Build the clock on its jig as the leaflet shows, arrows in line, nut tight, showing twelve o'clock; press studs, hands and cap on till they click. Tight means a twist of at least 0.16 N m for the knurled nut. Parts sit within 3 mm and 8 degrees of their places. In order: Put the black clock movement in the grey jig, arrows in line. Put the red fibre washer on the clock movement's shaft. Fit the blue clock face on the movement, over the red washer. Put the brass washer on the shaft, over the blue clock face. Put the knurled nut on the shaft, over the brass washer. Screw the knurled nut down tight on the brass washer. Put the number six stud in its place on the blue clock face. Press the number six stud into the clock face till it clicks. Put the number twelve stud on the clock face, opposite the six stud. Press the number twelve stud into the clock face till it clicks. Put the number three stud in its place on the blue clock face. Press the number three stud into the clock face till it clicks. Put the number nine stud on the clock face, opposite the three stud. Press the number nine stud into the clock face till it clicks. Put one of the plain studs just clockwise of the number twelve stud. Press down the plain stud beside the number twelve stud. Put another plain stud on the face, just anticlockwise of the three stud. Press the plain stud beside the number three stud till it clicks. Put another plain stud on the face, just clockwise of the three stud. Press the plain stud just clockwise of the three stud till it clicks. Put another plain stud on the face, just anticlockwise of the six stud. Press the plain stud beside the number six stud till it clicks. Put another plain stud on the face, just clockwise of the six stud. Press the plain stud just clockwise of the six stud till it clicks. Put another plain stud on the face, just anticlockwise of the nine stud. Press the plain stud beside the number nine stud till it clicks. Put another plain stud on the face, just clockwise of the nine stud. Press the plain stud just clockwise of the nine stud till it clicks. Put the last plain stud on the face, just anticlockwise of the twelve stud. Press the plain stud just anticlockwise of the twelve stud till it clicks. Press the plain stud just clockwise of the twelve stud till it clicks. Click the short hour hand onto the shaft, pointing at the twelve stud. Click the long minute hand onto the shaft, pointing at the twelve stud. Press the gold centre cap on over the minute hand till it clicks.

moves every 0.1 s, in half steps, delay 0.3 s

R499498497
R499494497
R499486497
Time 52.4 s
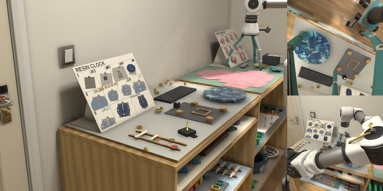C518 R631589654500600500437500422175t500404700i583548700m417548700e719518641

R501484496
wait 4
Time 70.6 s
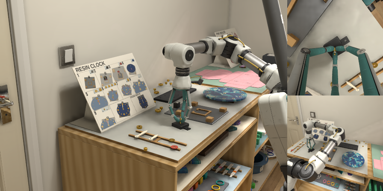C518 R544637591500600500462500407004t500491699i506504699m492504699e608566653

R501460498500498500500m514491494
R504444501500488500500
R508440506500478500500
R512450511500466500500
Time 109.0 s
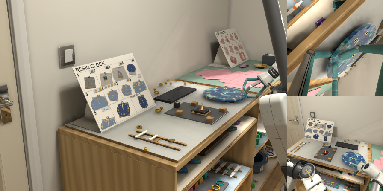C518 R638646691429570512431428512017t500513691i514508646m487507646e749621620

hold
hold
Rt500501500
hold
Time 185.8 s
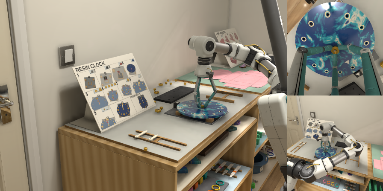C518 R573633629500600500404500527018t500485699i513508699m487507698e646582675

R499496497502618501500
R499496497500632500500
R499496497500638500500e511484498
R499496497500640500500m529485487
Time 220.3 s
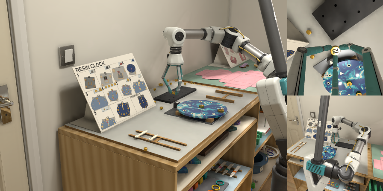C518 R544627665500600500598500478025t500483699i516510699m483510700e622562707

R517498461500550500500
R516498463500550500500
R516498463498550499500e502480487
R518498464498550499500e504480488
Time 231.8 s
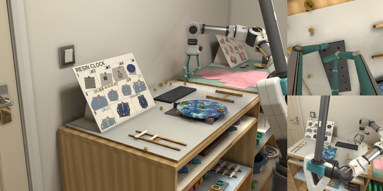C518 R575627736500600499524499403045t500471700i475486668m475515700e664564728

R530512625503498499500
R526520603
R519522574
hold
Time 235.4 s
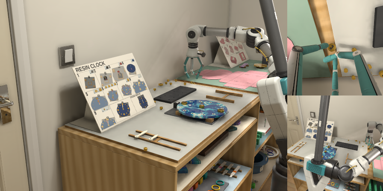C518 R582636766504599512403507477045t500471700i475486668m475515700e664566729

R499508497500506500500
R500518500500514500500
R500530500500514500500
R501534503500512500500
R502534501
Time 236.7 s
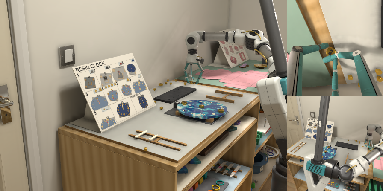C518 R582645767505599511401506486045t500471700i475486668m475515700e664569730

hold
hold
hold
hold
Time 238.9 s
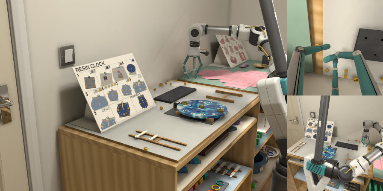C518 R579632751500599512415506447037t500477700i475486668m481511700e668563728

R500528493
R501514496
hold
hold
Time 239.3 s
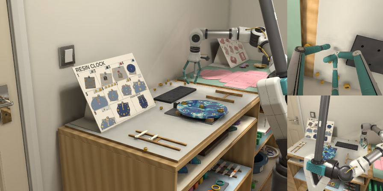C518 R579639747498599513421506439037t500477700i475486668m481511700e669565729

hold
hold
hold
R501500496500498500500
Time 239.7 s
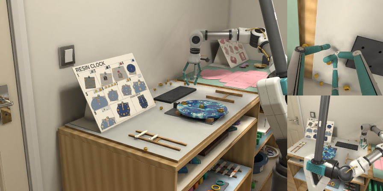C518 R579640747498599512421506439037t500477700i475486668m481511700e669566730

R501504496
hold
R501504498
hold
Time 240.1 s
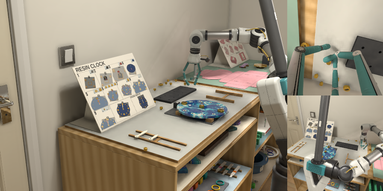C518 R579640747498599512421506439037t500477700i475486668m481511700e669566730

hold
R499498497
hold
hold
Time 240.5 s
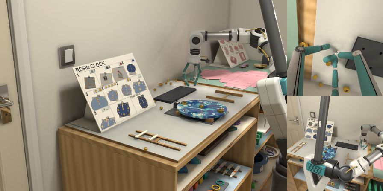C518 R579641747498599512422506438037t500477700i475486668m481511700e670566730

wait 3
Rt500499500m498501500
hold
hold
Rt500499500m498501500
hold
hold
Rt500499500m498501500
hold
hold
Rt500499500m498501500
hold
hold
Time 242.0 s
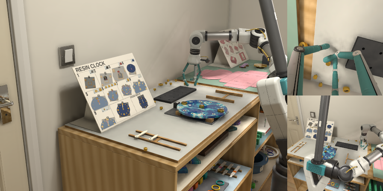C518 R579642747498599512422506438042t500475700i475486668m476514700e669566730

Rt500499500m498501500
hold
R501492496t500495500
R501484496
R501476496
R502470494
R501464498498500499500
R501458506494500498500
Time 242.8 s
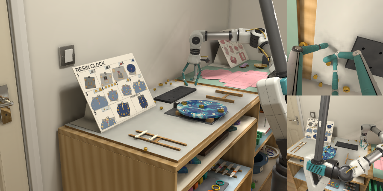C518 R579641747498599512422506438048t500470700i475486668m473516700e670566730

R500452514491500499500
R500450524488500499500
R498458523489500498500
R500472514
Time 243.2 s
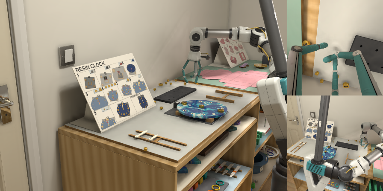C518 R579636747498599511422506438048t500469700i475486668m473516700e669565729

R499486504
hold
hold
hold
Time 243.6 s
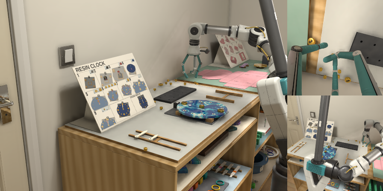C518 R579629751499600505422503438048t500469700i475486668m473516700e667564729

R504498501499494502500
R507498505499484504500
R510498510498474506500
R514498512500464507500
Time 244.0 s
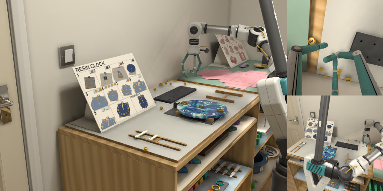C518 R579629751500600505422503438048t500469700i475486668m473516700e667564729

R514498515499458509500
R516498516499456509500
R517496517500454510500e532518510
R517498517500454510500e533516508
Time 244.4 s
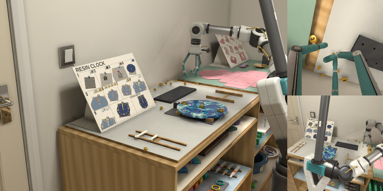C518 R580629753496600504432500427048t500469700i475486668m473516700e670566730

R516496516502454511500
R516498516502454511500
R516498516503454509500
R517498517503454509500
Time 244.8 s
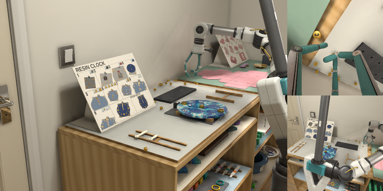C518 R582629756489599501453496412048t500469700i475486668m473516700e675568731

R516496516505456511500
R517498517505456511500
R516500516506456512500
R517498514506454512500
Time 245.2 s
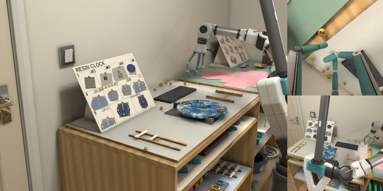C518 R584629759484599499477496403048t500469700i475486668m473516700e680571733

R517498514506454512500
R517498517508456513500
R517498517508456513500
R517500517508456513500
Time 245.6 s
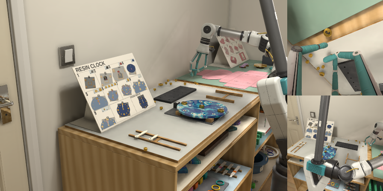C518 R587629762478597497503498400048t500469700i475486668m473516700e685575734

R516498516511456512500
R516498516511456512500
R516498516513458514500
R516500516513458514500
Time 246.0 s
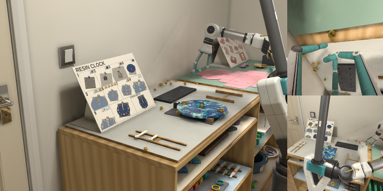C518 R589629765472596495528503404048t500469700i475486668m473516700e690578734

R517502517513458514500e524518500
R516502516513456514500
R516502516513458514500
R516504516514458515500
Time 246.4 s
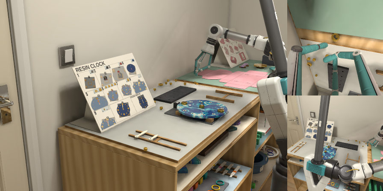C518 R591630768466594494549512414048t500469700i475486668m473516700e694582735

R516506516514458515500
R517508517516458516500
R516510516516458516500
R516516516517460514500
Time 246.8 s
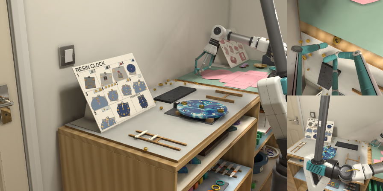C518 R593631771460591492567522429048t500469700i475486668m473516700e698584735

R513526514515466513500
R512536511512474511500
R508530506507484507500
R504516501
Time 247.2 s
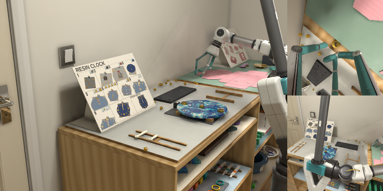C518 R595633774455589490579534449048t500469700i475486668m473516700e702588735

hold
hold
hold
R495510494503502499500
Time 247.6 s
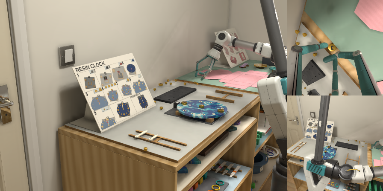C518 R596637775452587489582539458048t500469700i475486668m473516700e705591734

R488522492504504501500
R484532491
R482534495
R482528495
R485524494
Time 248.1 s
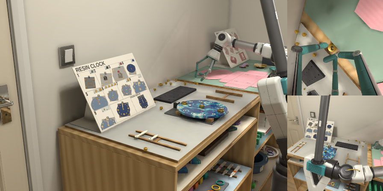C518 R596639775452587490581540458048t500469700i475486668m473516700e705592734

R490514493
hold
hold
hold
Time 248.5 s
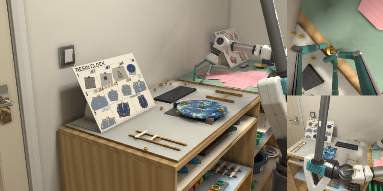C518 R593644774452587491581540457048t500469700i475486668m473516700e704593735

Rm499501500
Rm499502500
R501498498
R502494501m498503500
hold
Rm499503500
R501494498m501500500
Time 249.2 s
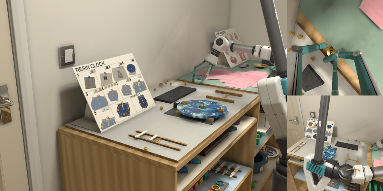C518 R592645774452587491581540457048t500469700i475486668m473515699e704594735

Rm501498500
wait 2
R501496496
hold
Rt500507500m505497501
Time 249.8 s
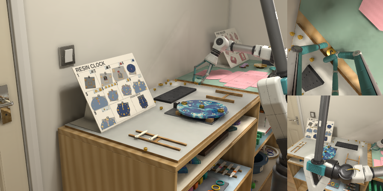C518 R592645775452587491581540457049t500469700i475486668m472516699e704593735

hold
Rt500507500m505497501
Rt500506500m506496500
Rm506497499
Rt500503499
Rt500504498m506496498
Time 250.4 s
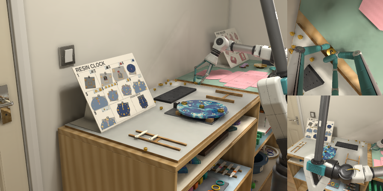C518 R592645775452587491581540457039t500477700i475486668m478513700e704593735

Rm508494498
Rt500505498m507493497
Rt500506499m507492498
hold
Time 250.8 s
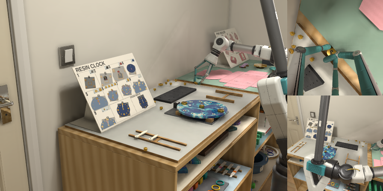C518 R592645774452587491581540457036t500479699i475486668m481512700e704593735

Rm506491498
hold
hold
hold
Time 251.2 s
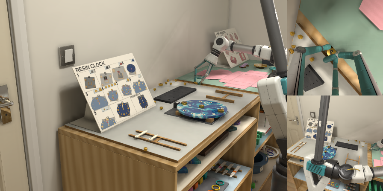C518 R592645774452587491581540457035t500480700i475486668m481512700e704593735

hold
hold
R502488497
R504482498e498490499
R506474499e498490499
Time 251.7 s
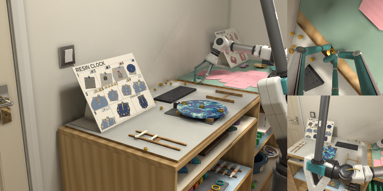C518 R592645775452587491581540457035t500479700i475486668m481511700e704593735

R508472498
R508472498
R508474498
R504478498
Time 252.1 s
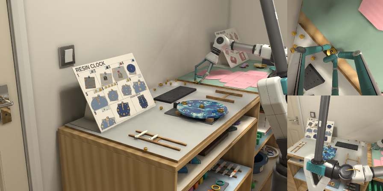C518 R593642775452587491581541457035t500479700i475486668m481511700e704592735

R502486497
hold
hold
hold
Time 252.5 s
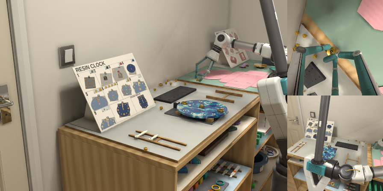C518 R594639775452587491581540457035t500479700i475486668m481511700e705591734

hold
R497472491498506496500
R491452484496510492500
R483442471496518485500
R479452464492524480500
R475466456491530474500
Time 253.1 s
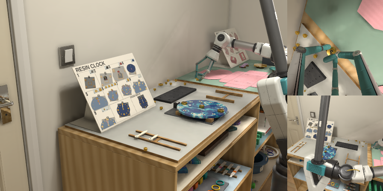C518 R594638775452587491581540457035t500479700i475486668m481511700e704591734

R475478456491532474500
R473484455491532474500
R473490455493532475500
R473492455494532474500e442464496
